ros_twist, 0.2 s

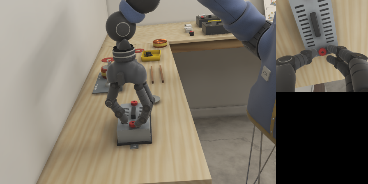R 684 149 80, -1 0 -100, -89 45 1, 24, tips 0 -24 177, 15 23 178, -15 23 178. Camera 746 914 494, -10 -91 -40, -98 15 -9

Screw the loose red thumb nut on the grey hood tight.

twist: {linear: {x: 0.001, y: 0.001, z: 0.003}, angular: {x: 0.00, y: -0.03, z: 1.95}}
gripper: {position: 0.024}
thumb: {thumb_x: 0.000, thumb_y: 0.000, thumb_z: 0.000}
index: {index_x: 0.000, index_y: 0.000, index_z: 0.000}
middle: {middle_x: 0.000, middle_y: 0.000, middle_z: 0.000}
